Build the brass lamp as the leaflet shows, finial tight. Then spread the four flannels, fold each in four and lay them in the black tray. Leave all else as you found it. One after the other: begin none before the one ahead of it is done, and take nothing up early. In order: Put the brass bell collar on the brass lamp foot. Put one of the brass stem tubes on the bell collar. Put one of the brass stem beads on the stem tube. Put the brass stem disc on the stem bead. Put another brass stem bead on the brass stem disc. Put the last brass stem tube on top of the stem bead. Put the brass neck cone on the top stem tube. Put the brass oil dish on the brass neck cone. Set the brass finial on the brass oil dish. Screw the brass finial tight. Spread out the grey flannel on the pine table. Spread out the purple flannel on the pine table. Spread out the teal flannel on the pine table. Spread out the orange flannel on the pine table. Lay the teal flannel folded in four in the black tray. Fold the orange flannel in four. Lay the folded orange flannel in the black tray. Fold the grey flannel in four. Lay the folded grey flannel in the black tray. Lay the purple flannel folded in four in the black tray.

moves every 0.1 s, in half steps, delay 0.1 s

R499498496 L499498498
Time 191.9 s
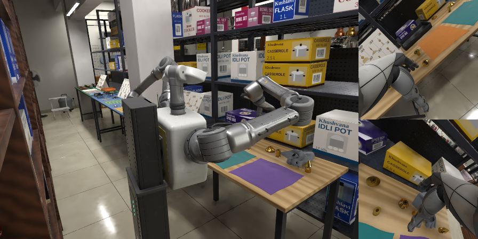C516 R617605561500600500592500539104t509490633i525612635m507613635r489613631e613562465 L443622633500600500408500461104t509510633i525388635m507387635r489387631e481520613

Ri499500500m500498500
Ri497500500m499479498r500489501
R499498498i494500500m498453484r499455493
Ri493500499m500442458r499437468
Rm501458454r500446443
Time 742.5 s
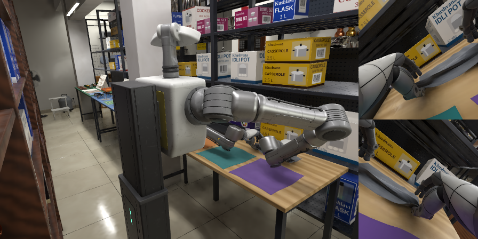C516 R638642528542587527573450547036t514525634i525577635m507577636r488577631e623565432 L612642569542587527427550453036t514476634i525423635m507423635r489423631e502600596

R486494491499500503500 L486494491499500503500e500494504
R480490487496500506500 L478490487496500506500e501490508
R474484484495500509500 L474484484493500509500
R474480484492500512500 L474480484492500512500
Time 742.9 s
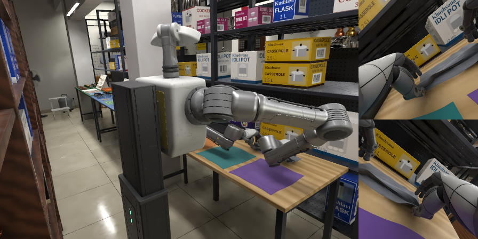C516 R635641526539589525574453548036t514525634i525577635m507577636r488577631e623563429 L608641567539588525426547452036t514476634i525423635m507423635r489423631e501599598

R477476485491500514500e507464495 L477476485493500514500
R480474488491500514500e506460500 L480474488491500514500
R483472490491500514500 L483472490491500514500
R489466494490500513500 L488466492493500514500
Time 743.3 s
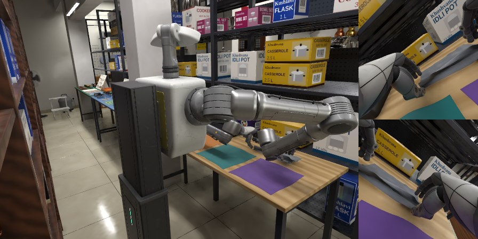C516 R630636523530594519578465551036t514525634i525577635m507577636r488577631e625555428 L604636564530593519422536449036t514476634i525423635m507423635r489423631e502595600

R492462497492500512500 L494462496493500514500
R495462498492500512500 L497462497492500512500
R495462498492500512500e503452501 L497462499492500512500e517470510
R496462500492500512500 L496462500492500512500e519466510
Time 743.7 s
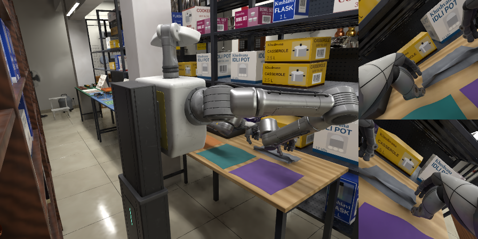C516 R629629522521597513581475553036t514525634i525577635m507577636r488577631e626545427 L602629562521597513418525448036t514476634i525423635m507423635r489423631e505590602

R497462499492500512500 L496462500492500512500
R495460498492500512500 L497462497494500511500
R497462497492500512500 L497462497494500511500
R497470499493500509500 L497468497494500511500
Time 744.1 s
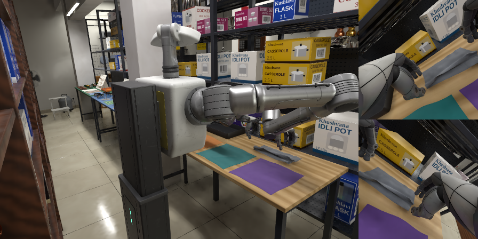C516 R628621521512599507583486554036t514525634i525577635m507577636r488577631e625535426 L601621562512599507417514447036t514476634i525423635m507423635r489423631e508584604

R497478499496500506500 L497478499497500508500
R497488499 L497488499
L497496499
hold
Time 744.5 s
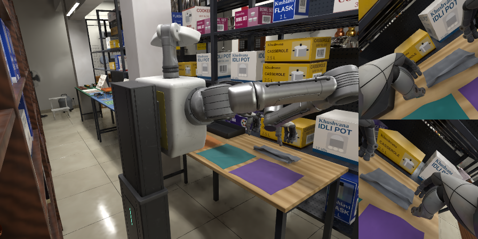C516 R627618521507600505583491554036t514525634i525577635m507577636r488577631e625533426 L601617562508600505416509446036t514476634i525423635m507423635r489423631e509582604

hold
Lt500501501i500498501m500501500
Lt498508502i498490503m499510494r500506498
Lt497520502i496477502m499526475r499521485
Lt496528499i495472499m500526459r500533464
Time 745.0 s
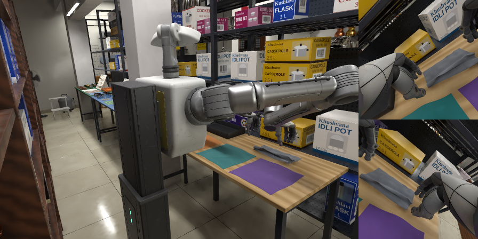C516 R628618521508600505583491554036t514525634i525577635m507577636r488577631e625533426 L601617562508600505416509446044t513484636i523412638m505436627r488431627e509582604

Lt496526497i494476496m502516459r501527450
Li495487497m501503474r501513460
Lm500502489r501501480
Lm500501493r501500493
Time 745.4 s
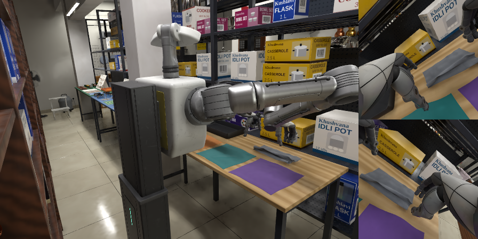C516 R628618521508600505583491554036t514525634i525577635m507577636r488577631e625533426 L601617562508600505416509446073t509509633i517388634m506452585r489458576e509582604

Lr500499495
Rt500499501i500502501m500499499
Rt499492502i499510502m499490494r500495498
Rt497479502i496522502m499474475r499480485
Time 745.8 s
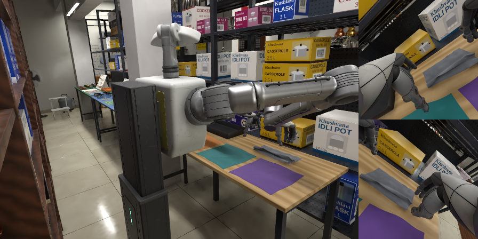C516 R628618521508600505583491554038t514523635i524580636m506574634r488576631e625533426 L601617562508600505416509446073t509510633i517388634m507453581r489457571e509582604

Rt496472499i494526499m500474459r500468464
Rt496473497i494524497m502484459r501473450
Ri495514497r501487461
Rm500497489r501498477
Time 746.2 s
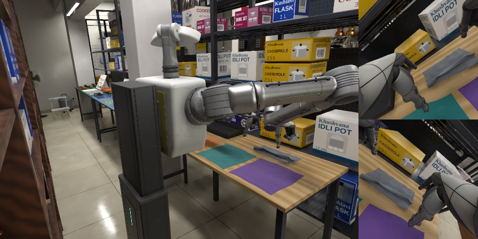C516 R628618521508600505583491554072t509491633i518611635m507548588r489542581e625533426 L601617562508600505416509446073t509510633i517388634m507453581r489457571e509582604

Rm500499493
Rr500501496
B496499500
Rm500500499 B484497500
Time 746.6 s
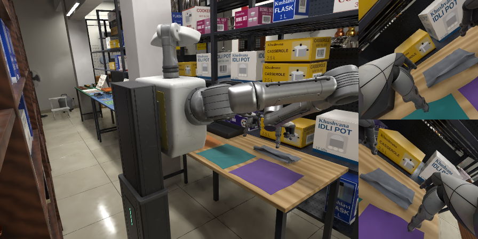C516 R627618521508600505583491554074t509490633i516612634m507547581r489543572e625533425 L601618562508600505416509446073t509510633i517388634m507453581r489457571e509582604

L497496497500500500500 B470495501
B463493501
R491490493 B468494500
B482496500
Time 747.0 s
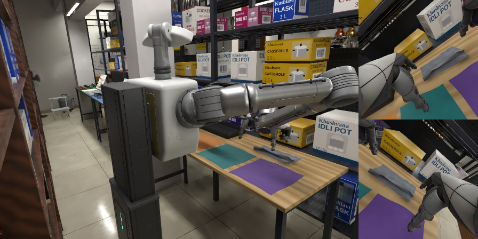C516 R616616510508600505583490554074t509490633i516612634m507547580r489543572e615532416 L589616551508600505416510446073t509510633i517388634m507453580r489457571e498582594

L507508508
hold
hold
R490492497500500500500
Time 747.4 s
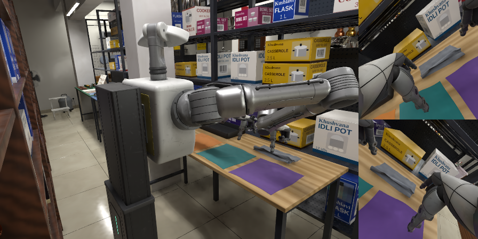C516 R617619511507600505583492555074t509490633i516612634m507547580r489543572e614533416 L591618552507600505416508446073t509510633i517388634m507453580r489457571e498582593

hold
hold
hold
hold
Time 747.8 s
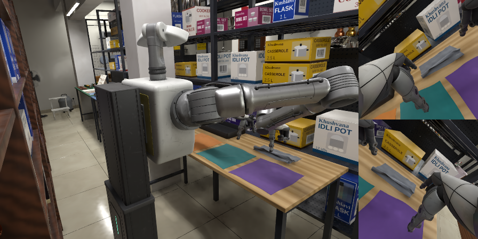C516 R616617510507600505583491554074t509490633i516612634m507547580r489543572e614532415 L589617551508600505416509446073t509510633i517388634m507453580r489457571e497582593

R500500500
Rt500503501i500499500 Lt501497501i500501500
R495500493t501506501i500496501 L495500493t501493501i500504501
R495504487t501509501i500493501 L495506487t502490501i500507501
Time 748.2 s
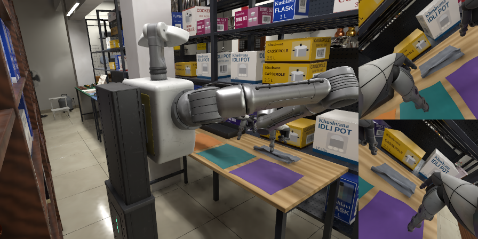C516 R616618510507600505583491554070t509492634i516610635m507547580r489543572e614533415 L589617551508600505416509446070t509507634i517390635m507453580r489457571e498582593

R496512478t502510500i500491501 L495512481t502489500i500509501
R495516470499500503500t502510500i500490500 L493516472499500503500t502490500i500510500
R493518466t502509500i500490500 L492518469t502490500i500510500
R493518466499500503500t502509500i500490500 L492518469499500503500t502490500i500510500
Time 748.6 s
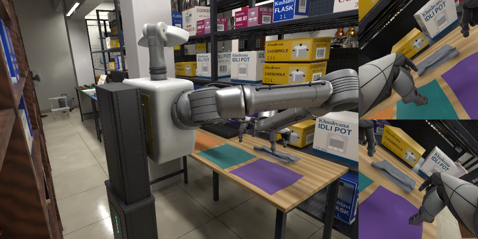C516 R615621504506600504583492555051t511505634i516597636m507547580r489543572e614535410 L588621545506600505416508446050t511494634i517402636m507453580r489457571e499585590

R493518466t502510500i500490500 L492518469t502489500i500510500
R493518466498500501500t502510500i500489500 L493518471498500501500t501497500i500511500
R493520466t500505500i500495500m500500499r500500499 L492518469498500501500t500497500i499504500
R494518468499500503500t500498500i500500499m500500499e497502482 L492518469499500503500t500498500i499504500
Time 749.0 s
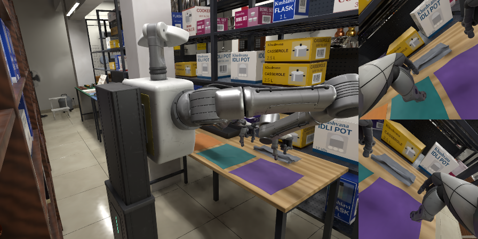C516 R614626497505600503584494555034t513516634i516585636m507547580r489543571e613538404 L587625539505600503416506446036t513486634i517414636m507453580r489457571e501589587

R493518466t500499500i500499500m500499500e496502480 L492518469499500503500t500498500
R493518466499500503500t500501500i500498500m500500501e496510474 L492518469499500503500i500502500
R491518467497500503500r500500501e497510475 L492518469t500501500i501502500
R493518466t500501500 L492518469498500501500t500495499i501507499m500500499r500500499
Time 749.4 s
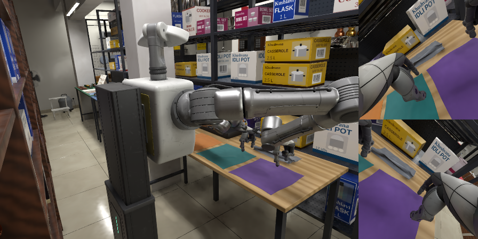C516 R613630489503600502584496555034t513515634i516584636m507547581r489543571e612539398 L585630532503600503416504446033t513484634i516416636m507453580r489457571e504593583

R494518468t501514498i501485498m500500498r500500499 L493518471496500501500t500499500i500501500m500501500r500500501
R494518468498500501500t500501500i500499500m500500499r501500500 L492520469t500499500i499498500m500501500r500500501
R494518468499500503500t500499500i500503500 L491518471499500503500m500500501e513510484
R493518466499500503500t499495501m500500501r500500501 L490518470
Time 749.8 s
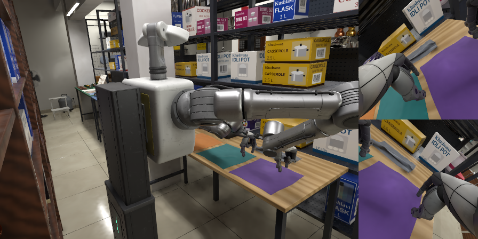C516 R612634482502600501584498555028t514520634i517581635m507547579r490543571e611541392 L584634525502600501416502446031t513482634i516417636m507454580r489457572e505596579

R493514471 L492516475m500499500
R494510479498500501500 L495510481498500501500
R496506489 L496506489
hold
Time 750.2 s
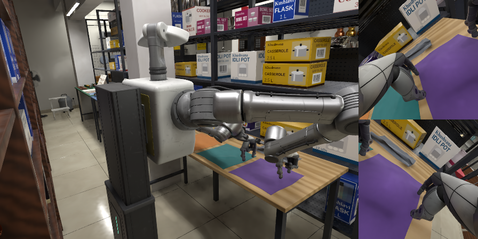C516 R611637477501600500584499555031t513518634i516584635m507547580r489543572e610543388 L583637520501600500416501446032t513482634i516416635m507453580r489457572e506598576

hold
hold
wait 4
Le507486506
Le520456518
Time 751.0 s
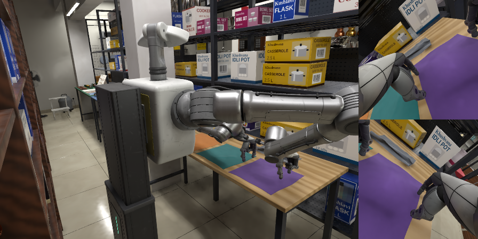C516 R611637477501600500584499555031t513518634i516584635m507547580r489543572e610542388 L583637520501600500416501446032t513482634i516416635m507453580r489457572e507597576

Le530430527
R496498501 Le536418527
Le537414522
Le536414516
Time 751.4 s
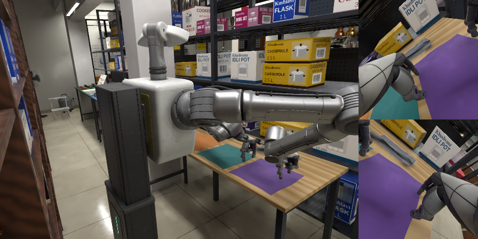C516 R611637477501600500584499555031t513518634i516584635m507547580r489543572e610542389 L583638520501600501416502446032t513482634i516416635m507453580r489457572e514581582

Le533420508
hold
hold
R498498501
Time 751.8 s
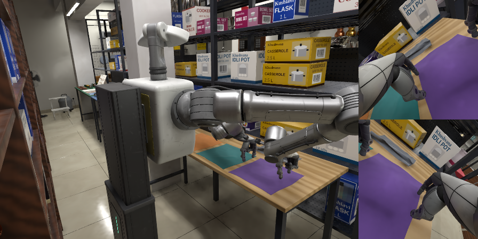C516 R611637477501600500584499555031t513518634i516584635m507547580r489543572e610542389 L583637520501600501416501446032t513482634i516416635m507453580r489457572e518571583

hold
hold
R498502501 L498502501
R498508501 L500508500
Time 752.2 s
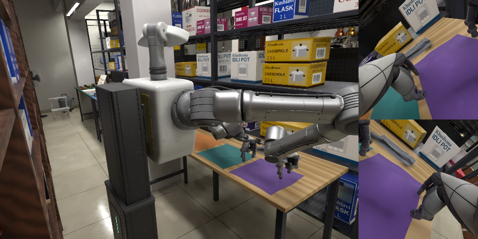C516 R611637477501600500584499555031t513518634i516584635m507547580r489543572e610543389 L583638520501600500416501446032t513482634i516416635m507453580r489457572e518571583

R498514501e504506511 L499514498
R498518501 L499518498
R500520500 L498520501500500500500
R500522500 L499520503
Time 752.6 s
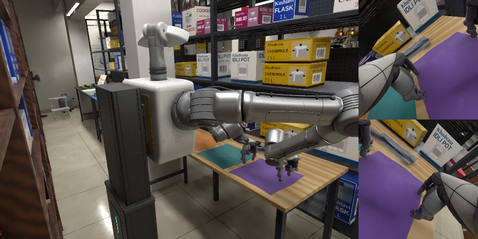C516 R612642477501600500584499555031t513518634i516584635m507547580r489543572e610545390 L584642520501600500416501446032t513482634i516416635m507453580r489457572e518574582

R497520499501500502500 L500520500e500508496
R497518499 L497520499e502506495
R498516501 L498516501500500500500
R498512501 L498512501
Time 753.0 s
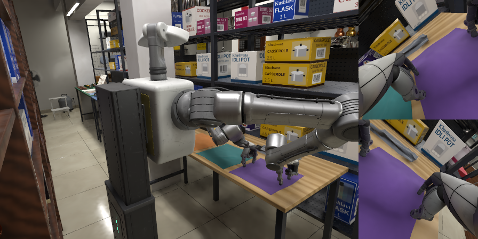C516 R612646477500600501584500555031t513518634i516584635m507547580r489543572e610548390 L584646520500600500416501446032t513482634i516416635m507453580r489457572e518576581

hold
Li501500500
hold
hold
R493502498t501506500i500497500 L495504498498500501500t500497500i500504500
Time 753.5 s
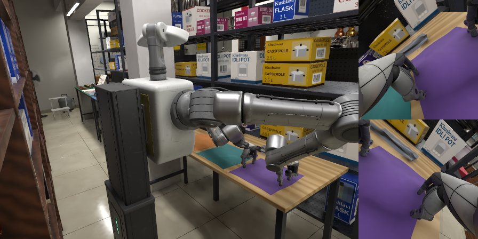C516 R612646477500600501584500555032t513518634i516584635m507547580r489543572e610548391 L584647520501600501416501446032t513482634i516416635m507453580r489457572e518576581

R490502496t501507500i500496500 L490504496499500503500t501496500i500505500
R490502496i500495500 L489504494
R490504496t501505500i500496500 L490504496t500497500
R490504497t501504500i500496500 L490504496t500497500i500505500
